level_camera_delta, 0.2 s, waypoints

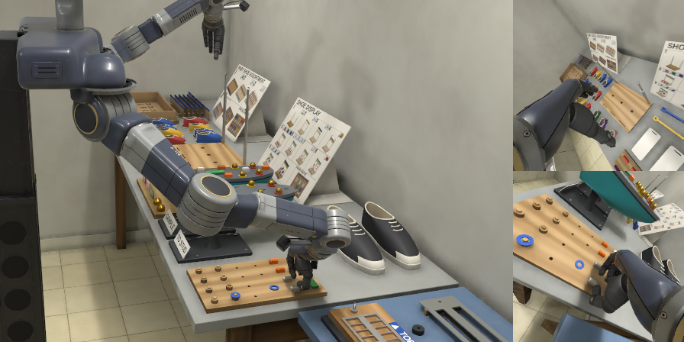R 139 733 1283, -2 100 6, -33 -6 94, 11, tips 17 28 107, 18 66 108, 7 43 74, -10 40 66, -21 39 59. L -115 324 2089, 0 100 0, -1 0 -100, 96, tips 15 12 123, 21 -106 124, 4 -106 125, -13 -107 122, -28 -104 102. Base. Camera 753, 2 33 94, 100 -6 0

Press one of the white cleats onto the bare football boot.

R499502501500500500501t500500499i500500500m500500500r500500500l500500500 L500500500500500500500 B500500500
